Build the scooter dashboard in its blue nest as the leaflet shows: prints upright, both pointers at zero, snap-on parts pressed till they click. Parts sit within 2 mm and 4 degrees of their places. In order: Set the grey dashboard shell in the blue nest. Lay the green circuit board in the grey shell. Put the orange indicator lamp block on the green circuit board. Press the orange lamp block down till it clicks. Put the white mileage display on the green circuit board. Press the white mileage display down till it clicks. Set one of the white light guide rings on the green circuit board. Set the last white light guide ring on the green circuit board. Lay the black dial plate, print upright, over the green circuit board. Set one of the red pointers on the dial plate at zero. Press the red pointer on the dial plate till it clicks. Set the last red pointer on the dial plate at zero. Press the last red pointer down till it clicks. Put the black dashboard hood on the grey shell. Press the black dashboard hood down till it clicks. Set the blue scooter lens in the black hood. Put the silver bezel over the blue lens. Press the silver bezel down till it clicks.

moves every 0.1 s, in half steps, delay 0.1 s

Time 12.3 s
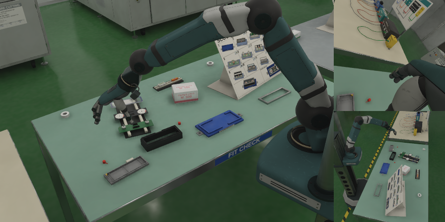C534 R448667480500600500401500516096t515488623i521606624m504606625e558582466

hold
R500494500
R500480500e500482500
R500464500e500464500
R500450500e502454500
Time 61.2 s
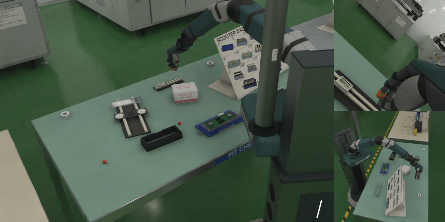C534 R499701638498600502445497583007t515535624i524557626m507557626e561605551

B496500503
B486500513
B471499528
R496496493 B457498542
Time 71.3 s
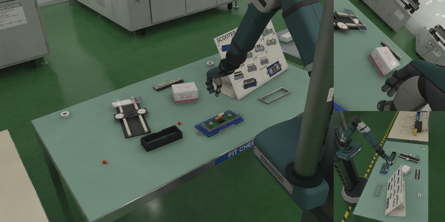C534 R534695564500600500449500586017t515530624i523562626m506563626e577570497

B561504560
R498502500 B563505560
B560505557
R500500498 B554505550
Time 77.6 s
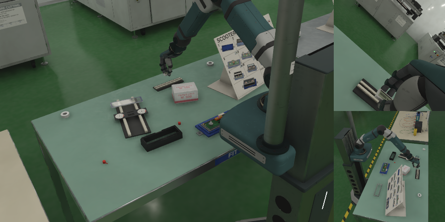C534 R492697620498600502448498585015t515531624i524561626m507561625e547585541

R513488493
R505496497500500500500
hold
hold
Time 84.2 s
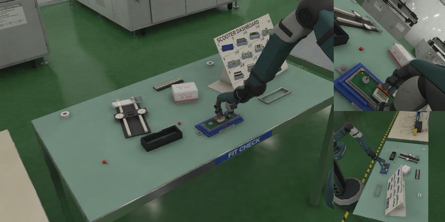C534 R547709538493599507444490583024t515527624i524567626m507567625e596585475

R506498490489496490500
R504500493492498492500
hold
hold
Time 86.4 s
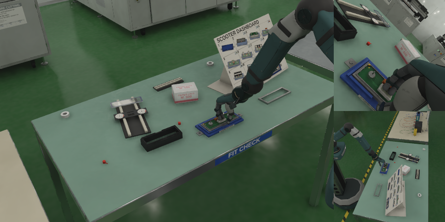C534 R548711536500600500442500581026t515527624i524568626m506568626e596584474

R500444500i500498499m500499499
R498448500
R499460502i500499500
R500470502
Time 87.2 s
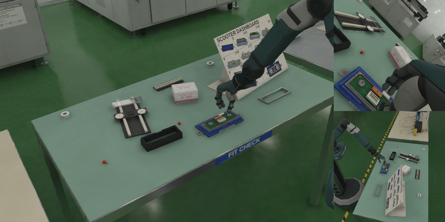C534 R548697536500600500442500581024t515527624i524567626m507567625e600577469

hold
B504500501
B512500504
B522500507
B532500509
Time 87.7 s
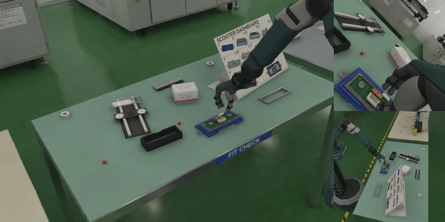C534 R544697537500600500441500581024t515527624i524567626m507567625e596577471

B540500510
B548500513
B554501516
B560501519
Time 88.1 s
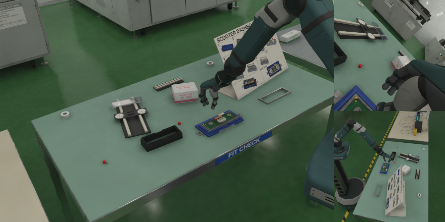C534 R530697543500600500439500579024t515527624i524567626m507567625e584577479

B565501520
B570501520
R498502500 B572501522
B573501523
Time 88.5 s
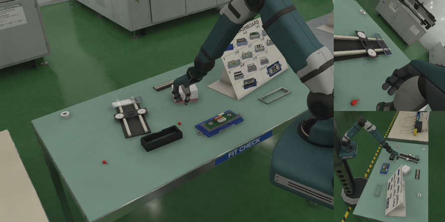C534 R498697555500600500434500575024t515527624i524567626m507567625e553577496

B573502524
B572502523
B569501521
B566501519
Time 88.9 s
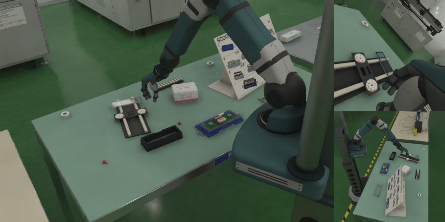C534 R469698563500600500429500571024t515527624i524567626m507567625e532577506

B561501519
B555501518
B548501515
B541501513
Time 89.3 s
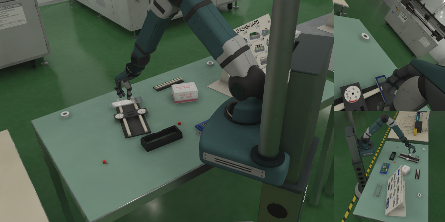C534 R439698571500600500425500566024t515527624i524567626m507567625e502577518

R502498500 B532500509
B523500506
B514500504
hold
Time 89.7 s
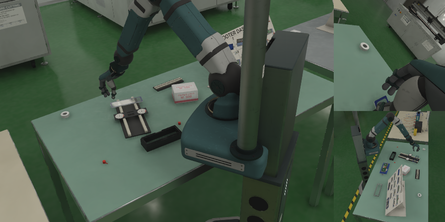C534 R425698574500600500424500565024t515527624i524567626m507567625e492577522

hold
hold
hold
hold
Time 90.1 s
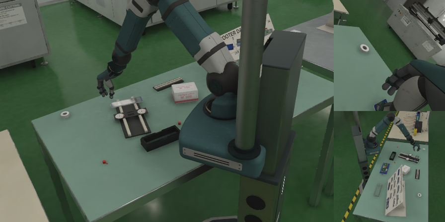C534 R425697574500600500424500564024t515527624i524567626m507567625e492577522

hold
hold
R478502501500498500500t500492500i500508500m500508500
R453504503500494500500t500488500i500512500m500512500
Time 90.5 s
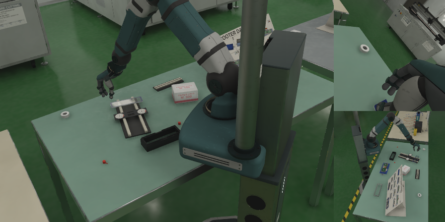C534 R424697574500600500423500564025t515527624i524567626m507567625e491577522

R427506505500492500500
R411506507500490500500
R397508508500490500500
R391508507500488502500
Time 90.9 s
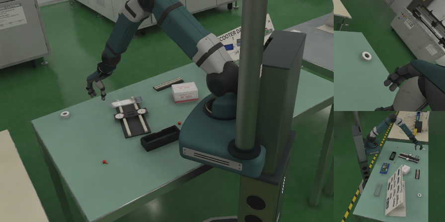C534 R409699575501600500420501559047t515516624i524578626m507578626e483586523

R390510505502490501500
R392510505502490501500
R400512505500492502500
R411516505500492502500
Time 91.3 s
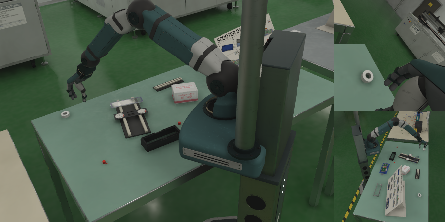C534 R386701576501600500415501553048t515515624i524579626m507579626e473601524

R433526503
R453536503500496502500
R476538502
R492534500
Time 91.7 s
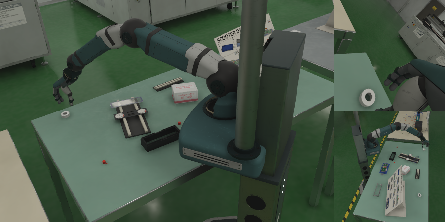C534 R374707577501600500414501550048t515515624i524579626m507579626e467615525

R500518500
hold
R500500500
hold
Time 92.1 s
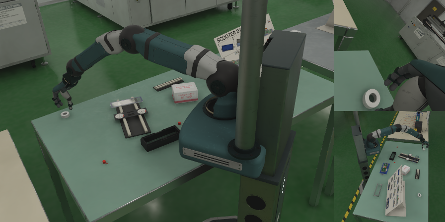C534 R373710577501600501414500550048t515515624i524579626m507579626e467616525

R500502498
R494512493
R491522488
R491530488
R494530493500500502500
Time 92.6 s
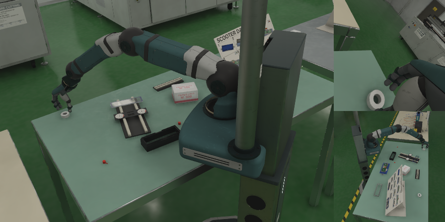C534 R372714575500600500413500550048t515515624i524579626m507579626e466620525

R497528497
R500522498500500500500
R500512498
hold
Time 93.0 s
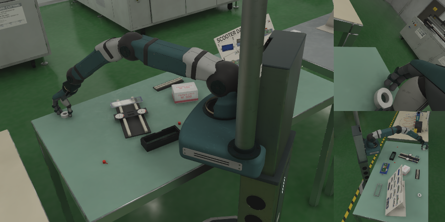C534 R372719575500600500413500550048t515515624i524579626m507579626e465623525

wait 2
Rt500506500i500494500m500495500
hold
Ri500494500m500495500
Rt500504500i500495500m500494500
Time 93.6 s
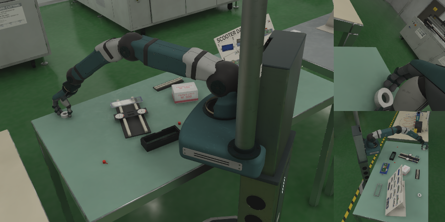C534 R372719575500600500413500550039t515520624i524574626m507574626e465623525

Rt500504500
Rt500501500m500499500
Rt500505499i499497499m500498499
hold
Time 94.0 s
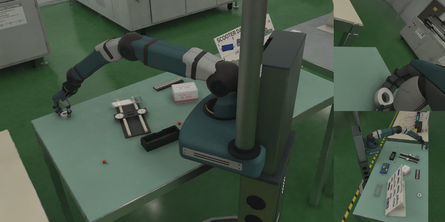C534 R372719575500600500413500550033t515522624i524570626m507571626e465623525

Rt501506499i499496499m500496499
Rt501504500i500497500m500497500
R500492500
R500478500t500504499m500498499
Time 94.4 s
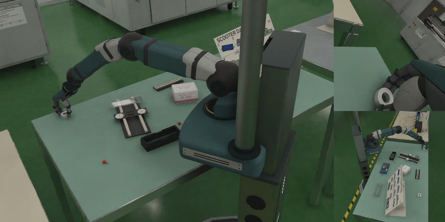C534 R372718575500600500413500550032t515522625i524569626m507570626e465623525

R510462500t500504499
R529450501500502500500
R556452503500506500500
R585464505500508500500
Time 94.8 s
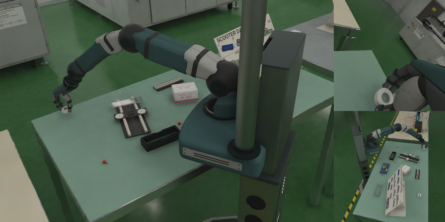C534 R375710575499600500414499551032t515522624i524569626m507570625e467615525

R604476504500510498500
R612484504500510498500t500505499
R612486504500510498500t500506499
R614488504500512498500
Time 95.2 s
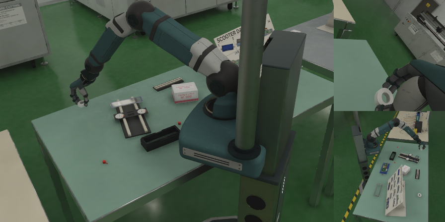C534 R399705575499600501418499557032t515522624i524569626m507570625e478593525

R614488506500514498500
R614488506500514498500
R612488506500514498500
R611488507500514498500
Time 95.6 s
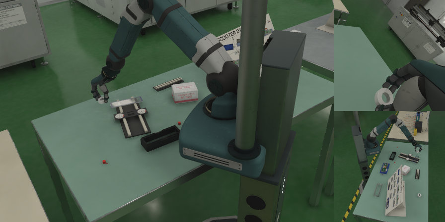C534 R423703576499600501424499565032t515522624i524569626m507570625e489581525

R607488508500514498500
R598488508500514498500
R586490507500514498500
R573492505500512498500
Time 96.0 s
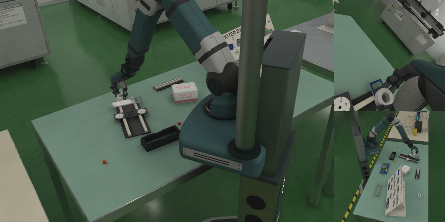C534 R443700577499600501431499572032t515522624i524569626m507570625e498574524

R561494506500510498500
R548496505500508498500t500504499m500498500
R531496503
hold
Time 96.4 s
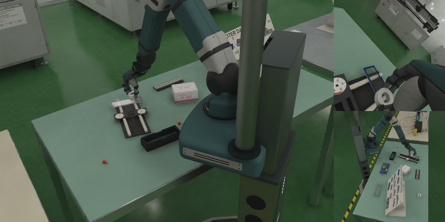C534 R452699577500600500435499576032t515522624i524569626m507570625e503571524

hold
R500500502
hold
hold
hold
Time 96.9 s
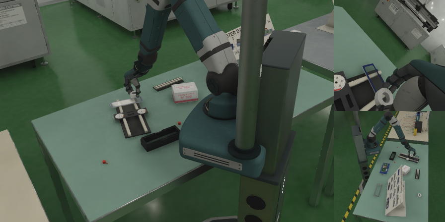C534 R453699578500600500435500576032t515522624i524569626m507570625e503571524

B495500500
B485500500
B474500499
B463500499
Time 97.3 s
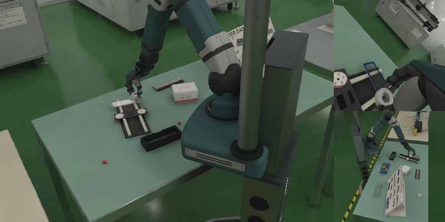C534 R458699575500600500435500576032t515522624i524569626m507570625e508571521

B454500499
B446500500
B440500500
B434500500
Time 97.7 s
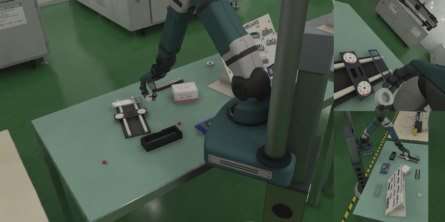C534 R477699565500600500435500576032t515522624i524569626m507570626e527571511

B431500499
B429500499
Rt501504500 B430500499
B433500500
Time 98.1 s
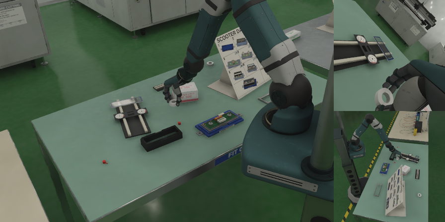C534 R503699552500600500435500576032t515522624i524569626m507570625e553571498

B437500500
B443500499
B450500499
B458500500
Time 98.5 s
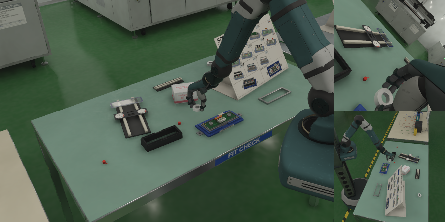C534 R525699541500600500435500576032t515522624i524569626m507570625e575571487

B468500500
B479500500
B490500500
hold
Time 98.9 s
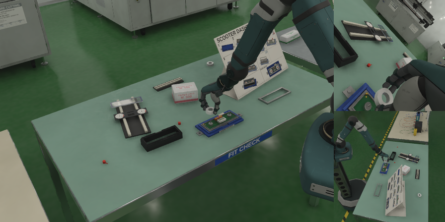C534 R533699536500600500435500576032t515522624i524569626m507570625e583571482

hold
hold
hold
R500518498
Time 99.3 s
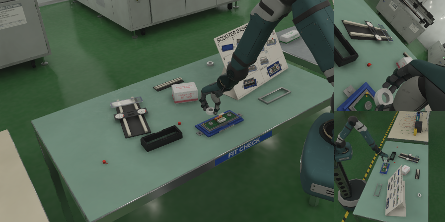C534 R533699536500600500435500576032t515522624i524569626m507570625e583571482

R499536496499502502500
R499542494
R501534496
R501520498
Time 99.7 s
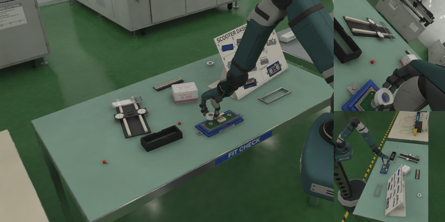C534 R533706535499600500436500577032t515522624i524569626m507570625e581574485

hold
hold
hold
R500508500
R498516500
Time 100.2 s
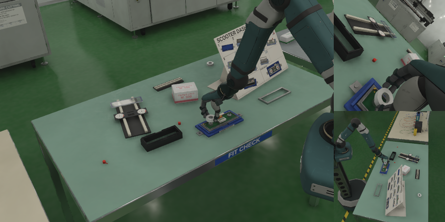C534 R533708535499600500436500577032t515522624i524569626m507570625e579576486

R498522500
R500524500
R502520500
R500514500
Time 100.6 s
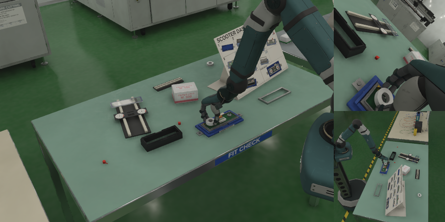C534 R533712535499600500436500577032t515522624i524569626m507570625e577579489

R500508500
hold
hold
Rt500503500i500498500m500499500
Rt500501500i500499500
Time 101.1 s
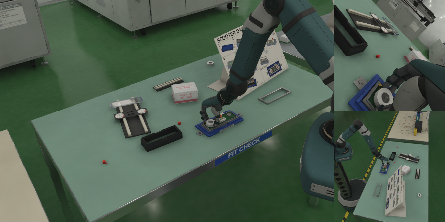C534 R533713535499600500436500577033t515522625i524569626m507570625e577580489

Rt500499500i500501500m500501500
Rt500497500i500504500m500503500
Rt500495500i500506500m500506500
Rt500494500i500509500m500506500
Rt500497500
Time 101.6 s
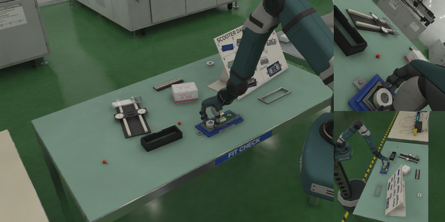C534 R533713535499600500436500577041t515518625i524573626m507574626e577580489

Ri500503500
R500498500t500501500i500499500
R500486500
R500472500
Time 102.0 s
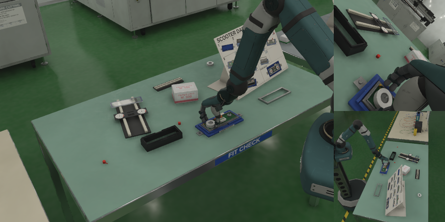C534 R533713535499600500436500577046t515516625i524578626m507577626e577579489

R500456500
R500450500
R500454500
R500464500
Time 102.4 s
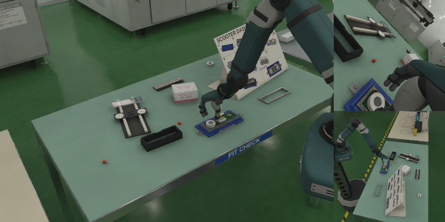C534 R533704535499600500436499577045t515517625i524577626m507577626e581573484

R500478500
hold
hold
hold
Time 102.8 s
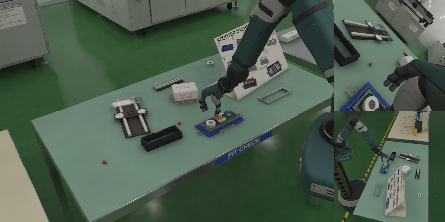C534 R533700535499600500436500577045t515517625i524577626m507577626e583571482

R487492513t500499500i500501500m500501500
R474482529
R463474542
R454468550
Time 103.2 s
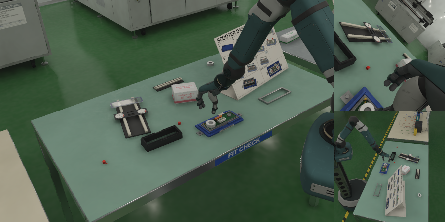C534 R529698539499600500436500577046t515516625i524577626m507578626e582571483

R453464552
R455466552
R459470545
R466476537
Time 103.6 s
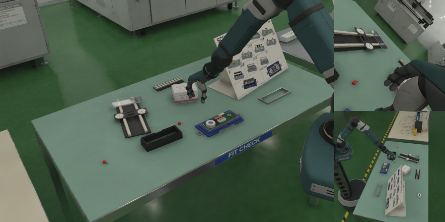C534 R519691550499600499436500577047t515516625i524578626m507578626e580574485

R472480529
R481486523
R491492512
R497496505
